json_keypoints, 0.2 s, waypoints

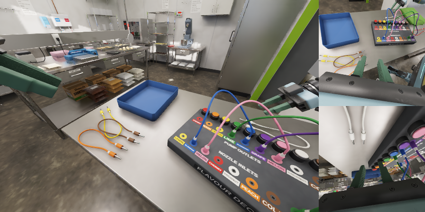R 567 -447 1003, 16 66 -74, -97 23 0, 36. L 393 202 1196, 33 -62 -71, -88 -47 0, 32. Base. Head 0 37. Camera 215 0 1283, 80 0 -60, 0 -100 0
{"right": {"points": [548.4, -526.5, 1090.9, 594.5, -454.1, 1002.5, 539.7, -440.9, 1002.7]}, "left": {"points": [353.5, 276.0, 1281.8, 370.3, 189.6, 1196.1, 416.4, 214.4, 1196.2]}, "base": [0.0, 0.0, 0.000], "head": [0.001, 0.649]}

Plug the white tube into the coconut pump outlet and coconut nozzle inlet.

{"right": {"points": [535.7, -532.4, 1040.1, 597.2, -462.0, 959.8, 545.6, -439.5, 959.7]}, "left": {"points": [353.4, 275.9, 1281.4, 370.2, 189.5, 1195.7, 416.3, 214.4, 1195.8]}, "base": [-0.2, -0.1, 0.000], "head": [-0.002, 0.649]}
